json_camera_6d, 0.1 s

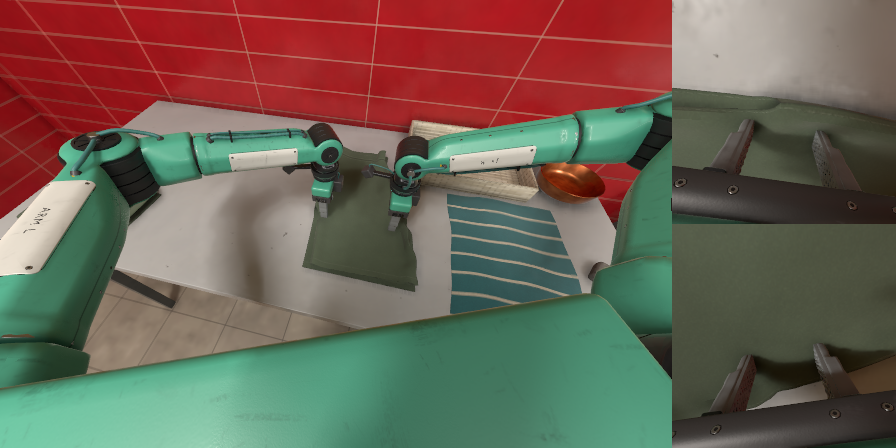R 163 -19 664, 0 58 82, 20 -80 56, 60. L -27 -57 690, 0 58 82, 20 -80 56, 60. Base. Head -9 54. Camera 550, 0 -58 -82
{"right": {"position": [0.163, -0.019, 0.664], "rotation": [-0.979, -0.166, 0.121, 0.205, -0.800, 0.564], "gripper": 0.060}, "left": {"position": [-0.027, -0.057, 0.690], "rotation": [-0.980, -0.162, 0.119, 0.201, -0.802, 0.563], "gripper": 0.060}, "base": [0.000, 0.000, 0.000], "head": [-0.149, 0.951]}

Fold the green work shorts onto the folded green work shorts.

{"right": {"position": [0.163, -0.017, 0.666], "rotation": [-0.979, -0.166, 0.120, 0.205, -0.800, 0.564], "gripper": 0.060}, "left": {"position": [-0.027, -0.056, 0.693], "rotation": [-0.980, -0.162, 0.118, 0.201, -0.801, 0.563], "gripper": 0.060}, "base": [0.000, 0.000, 0.000], "head": [-0.147, 0.950]}
